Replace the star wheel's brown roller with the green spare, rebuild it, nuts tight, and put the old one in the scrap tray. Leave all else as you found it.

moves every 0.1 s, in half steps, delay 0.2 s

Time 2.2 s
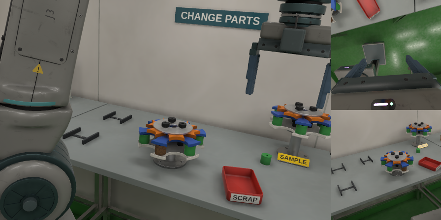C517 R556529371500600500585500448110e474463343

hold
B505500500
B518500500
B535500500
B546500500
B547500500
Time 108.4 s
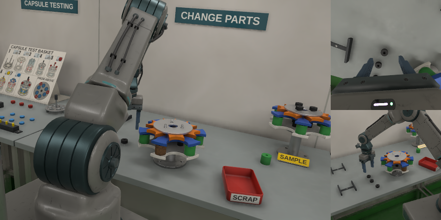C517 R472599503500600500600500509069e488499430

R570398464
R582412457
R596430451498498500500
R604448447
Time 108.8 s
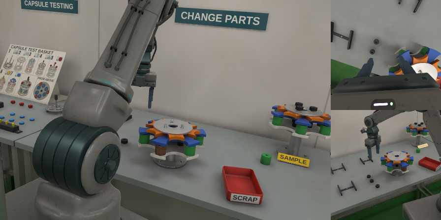C517 R487574495500600500600500510069e494484413

R610470443500498500500
R614490441
R606516445500498498500
R590544455
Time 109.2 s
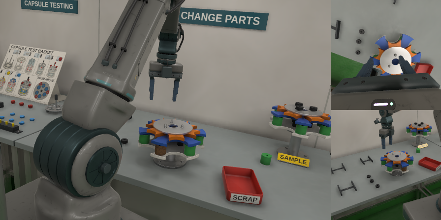C517 R510566483500600500599500511069e501479401

R562556468
R532550482
R510530494500498500500
hold
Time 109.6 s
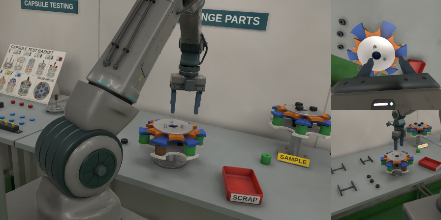C517 R524576476500600500599500512069e506480399

R500502500500500500500
R500500500
hold
R500510500
R500526498
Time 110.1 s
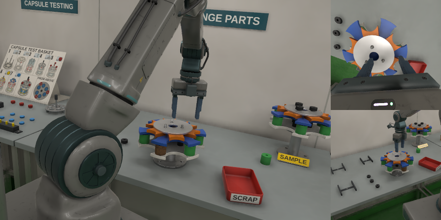C517 R525578476500600500599500512069e507480399

R500538498
R500542500
R500532500
R502516500
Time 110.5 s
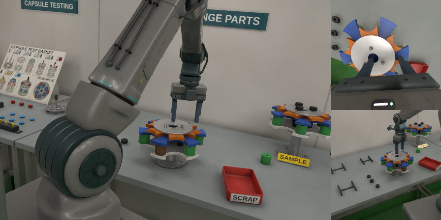C517 R525583476500600500599500512069e508482401

hold
hold
R500500500500500500460
R500500500500500500460
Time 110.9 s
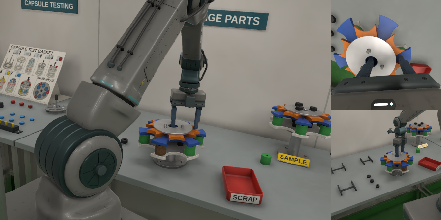C517 R525587476500600500599500512069e509483402

R500500500500500500460
R500500500500500500490
R500500500500500500490
R500500500500500500490
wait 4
R500484500
R496468500e498490488
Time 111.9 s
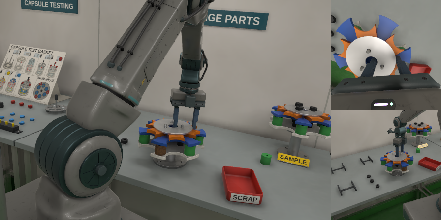C517 R525587476500600500599500512054e509483402

R476452508e488486488
R452448518
R418460533
R396478541
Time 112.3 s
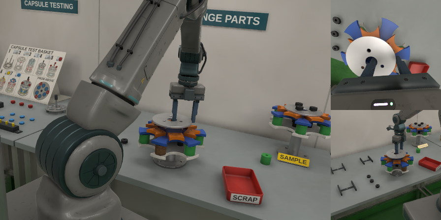C517 R522580477500600500599500512054e508481400

R384494545
R380502547
R382512547
R384518547500500502500
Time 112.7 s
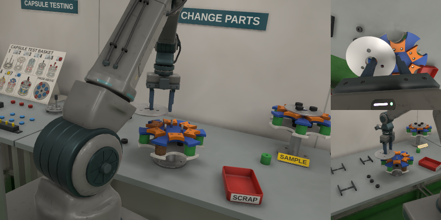C517 R497576487501600500599499512054e497481407

R384524545
R384526545
R386532543e458540556
R388538543500500502500e458548558
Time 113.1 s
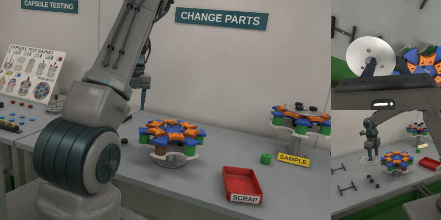C517 R472581497501600500599500512054e488487418

R392546543
R396554541
R404566537
R416576531
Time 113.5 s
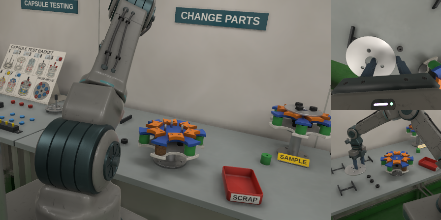C517 R449591506500600500599500512054e477498431

R442576522
R468570512
R490552506
R498534502
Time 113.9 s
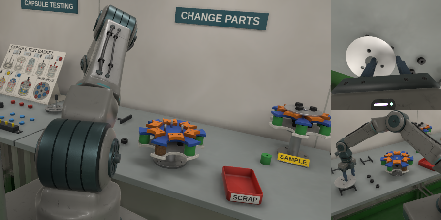C517 R435607511501600500599499512054e468510439

R500514500
hold
hold
hold
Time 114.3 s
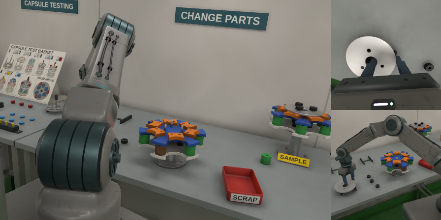C517 R435612512500600500599500512054e468513441

hold
R502500500
R502502500
R502504500
R500506500
R500508500
R500508500500502502500
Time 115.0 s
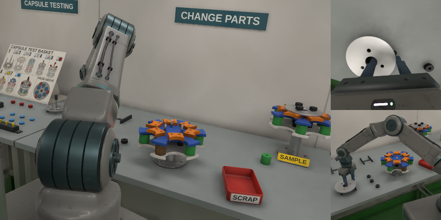C517 R435612512500600500599500512054e468513441

R500508498
R500508498
R500498500
R500498498
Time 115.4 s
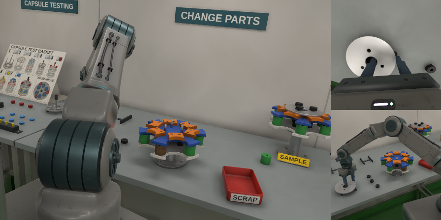C517 R435614512500600501599500512054e468514441

hold
hold
hold
hold
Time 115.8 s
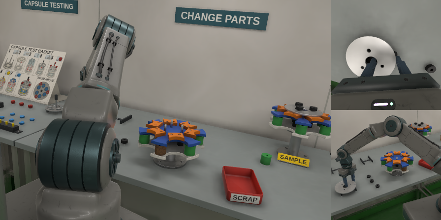C517 R435614512500600500599500512054e468514441

R500500500500500500515
hold
hold
hold
hold
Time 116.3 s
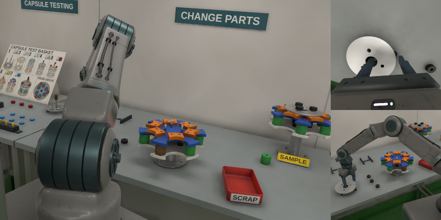C517 R435614512500600500599500511069e468514441

R500488498
R500474498500500500512
R512446496500500502500
R526420492500498504500
R554408482500498506500
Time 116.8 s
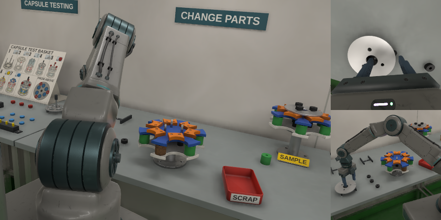C517 R435610512500600500599500511081e469511439

R578412472498500508500
R596424467498500508500
R606436465498500508500
R610446463498500508500
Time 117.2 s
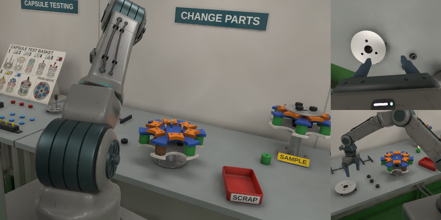C517 R448592507495600500599505512081e480497430

R614454461498500506500
R616462459498500506500
R618468459498500508500
R620474461500500508500e564484450
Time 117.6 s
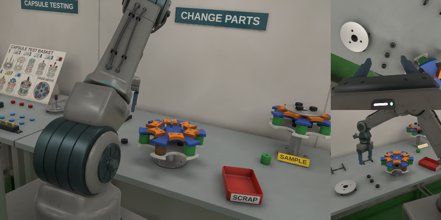C517 R469582500490599499599510512081e491490421

R620478461500500508500
R622482459498500508500
R622486459498500508500
R622494459498500506500
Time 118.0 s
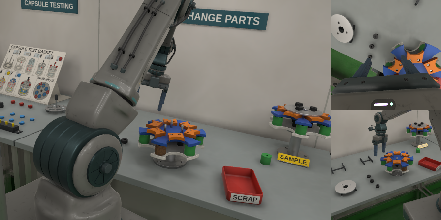C517 R497576490483599498598517512081e507486408

R620502459500500506500
R612516461500500508500
R600528465498500508500
R570532476
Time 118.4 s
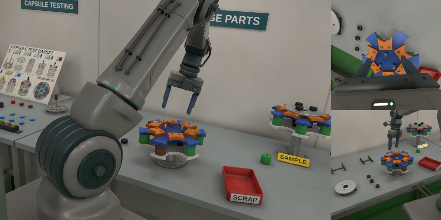C517 R522575482478597498597522512081e518489402

R536532488500500502500
R512520496
R504510498
hold
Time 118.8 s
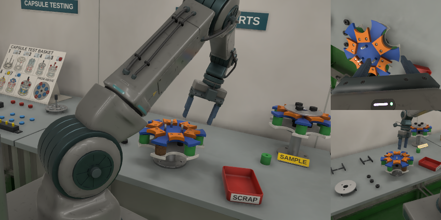C517 R535581477474597497596526512081e524493402

hold
R498516500
R498534500
R498542498
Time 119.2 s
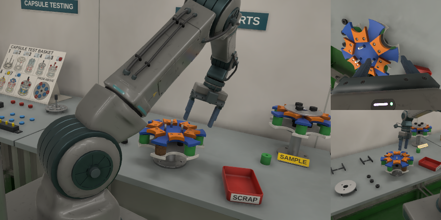C517 R535582477474597497596526512081e524493402

R500538500
R500524500
R500510500500500500460
R500502498500500500460
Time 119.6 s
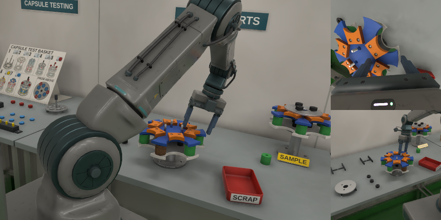C517 R535590477474597497596526512081e525496403

R500502498500500500460
R500500500500500500460
R500500500500500500460
R500500500500500500460
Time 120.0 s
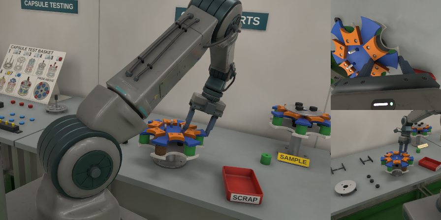C517 R535591477474597497596526512068e525496403

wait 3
R500484500
R500466500
R498446500e496486486
R496438500
R478440508
R450444520
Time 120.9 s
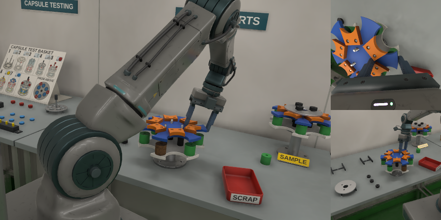C517 R535584477476597497596525512068e524493401

R416460533
R396478541
R384494545
R382502547
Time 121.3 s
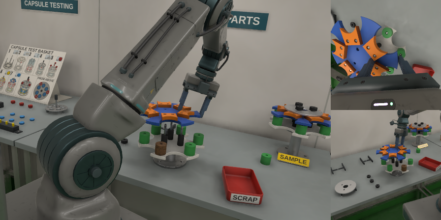C517 R523574482476597498596524511068e516489404

R382508545
R382514545498498504500
R384520545
R384526545
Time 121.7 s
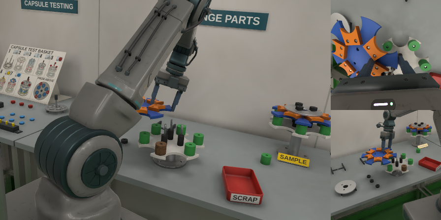C517 R498575492476597497596524511068e507490412

R386530543
R388536543e464536552
R392544543500500504500
R396552541
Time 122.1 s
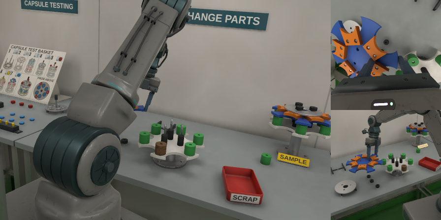C517 R473582502476597497596524512068e497495424

R404564537
R416574531
R444576522
R468568512
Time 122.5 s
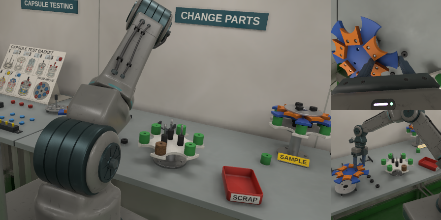C517 R452595511476597497596524512068e487507435

R490550504
R500530502
R500512500
hold
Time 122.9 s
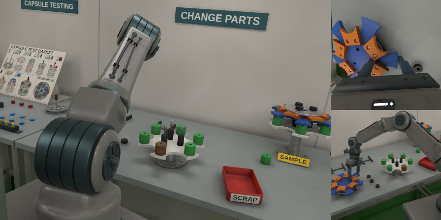C517 R445608513476597497596525512068e484514440

hold
hold
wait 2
R500498500
R500504500
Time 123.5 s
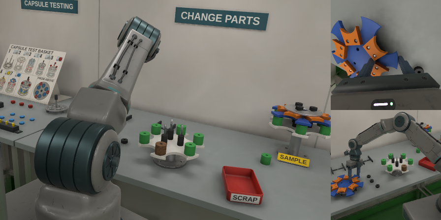C517 R445610513476597497596525512068e485514440

R500508498
R500508498
R500508500
R502510500
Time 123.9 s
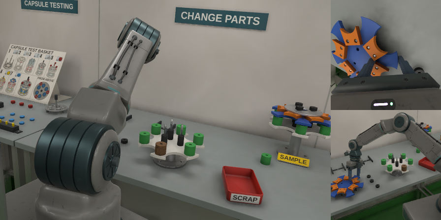C517 R445611513475597497596525512068e485515440

R502510500
R500500500
hold
hold
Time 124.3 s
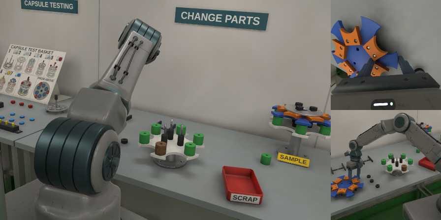C517 R445611513475597497596526512068e485515440

hold
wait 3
R502500498500500502514
hold
R500500500
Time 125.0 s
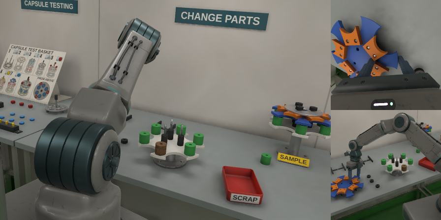C517 R445611513475597497596525512070e485515440

hold
R500496500
R500486500
R500470500
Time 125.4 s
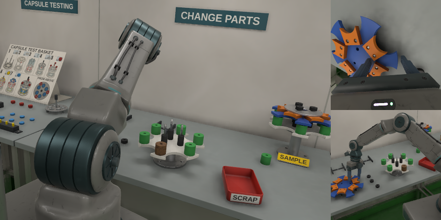C517 R445612513474597497596526512082e485515440

R500456500
R508442492498506498474
R524428478500514496500
R542426458500520492500
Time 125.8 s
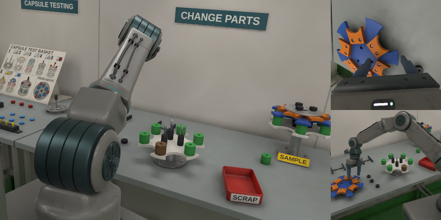C517 R445605513474597497596526512081e485510438

R564432436500526490500
R576446422498528490500
R585458415498528490500
R589468413498528490500
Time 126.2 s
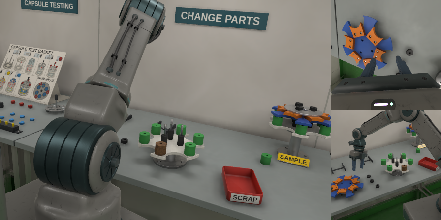C517 R456590503480598501598520496056e488492423

R589476411496528490500
R591482411496528488500
R591488411496528488500
R591494409496530490500
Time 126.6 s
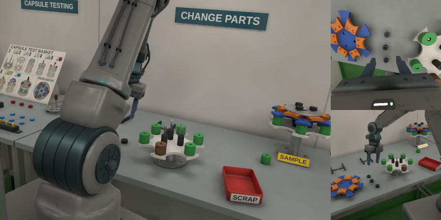C517 R475583484487599504596513475056e490478406

R591500409494530490500
R587508413494528490500
R579518420494524492500
R564526434494520494500
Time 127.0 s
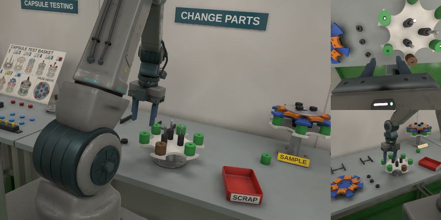C517 R494583465496600503589505454056e489471392

R540528460496514496500
R516524482498508498500
R504512496
hold
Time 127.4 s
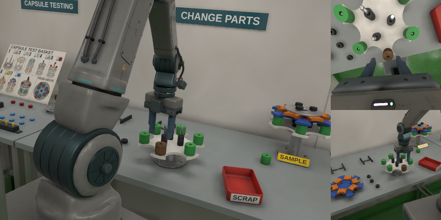C517 R505588453499600500582501443056e490470390

hold
hold
R500510500
R502522500
R502536500
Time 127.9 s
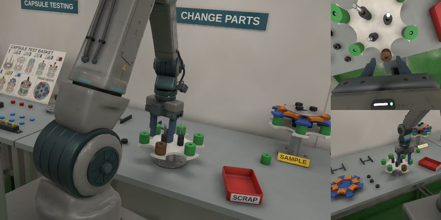C517 R505589453500600500582500442056e490470391

R500542500e520516524
R500538500
R502526500
R500514498
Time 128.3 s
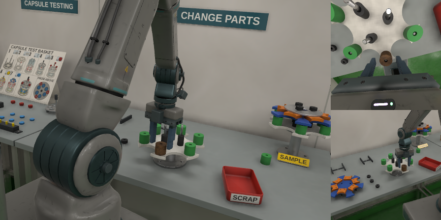C517 R505596453500600500582500442056e494473396

hold
R500500500
hold
R500500500500500500460
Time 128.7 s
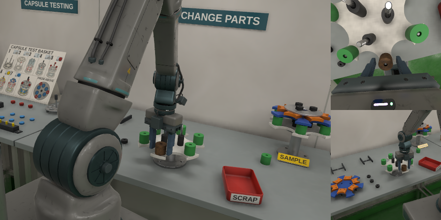C517 R506599453500600500582500442056e494474397

R500500500500500500460
R500500500500500500462
hold
hold
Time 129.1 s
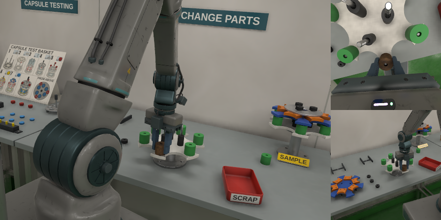C517 R506599453500600500582500442034e494474397

hold
R500488500
R500474500
R500456500
R504442500
R516426506500502498500
R534418512500506500500
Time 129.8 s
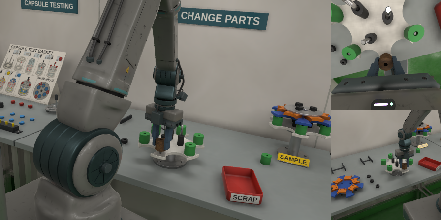C517 R506592453500600500582500442034e492471391

R564428526498508500500
R594450539498508500500
R612478547500506500500
R618498547502506500500
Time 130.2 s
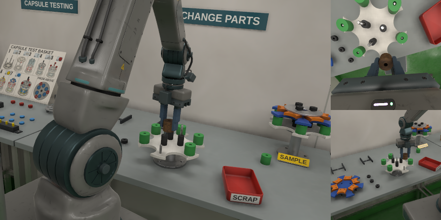C517 R515577457500600500579500439034e493470389

R618516547502508500500
R616528547500508500500
R612542545500508498500
R608552543500508498500
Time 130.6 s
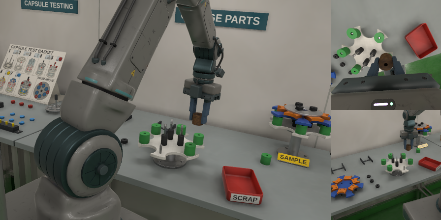C517 R540577467499600500576500435034e507480399

R600566541502508498500
R594576537502508500500
R582590533502508500500
R568598526502506498500
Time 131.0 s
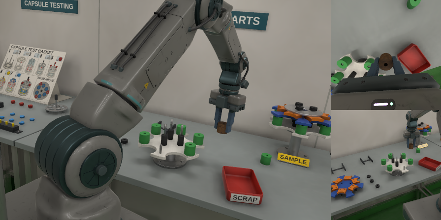C517 R562589476500600499572500431034e520497410

R542596518500506498500
R522582510e528558518
R506560504502502500500
R502538500502502500500
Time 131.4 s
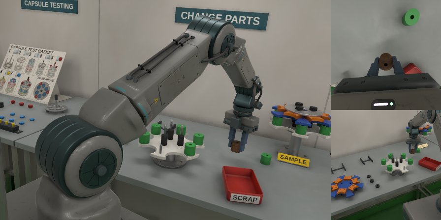C517 R574608480500600499569500428034e529513417

R498524500
R498516502
R500510500
hold
